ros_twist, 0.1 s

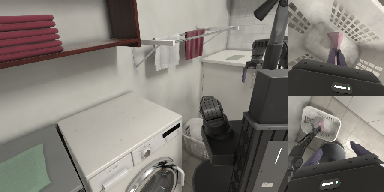R 434 -198 898, 0 0 -100, 0 -100 0, 110. L 576 31 235, 29 -16 -94, -22 -97 10, 9. Camera -745 458 1377, 89 14 -43, 11 -99 -10

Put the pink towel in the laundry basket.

right_twist: {linear: {x: 0.000, y: 0.000, z: 0.000}, angular: {x: 0.00, y: 0.00, z: 0.00}}
right_gripper: {position: 0.110}
left_twist: {linear: {x: 0.000, y: 0.000, z: 0.000}, angular: {x: 0.00, y: 0.00, z: 0.00}}
left_gripper: {position: 0.037}
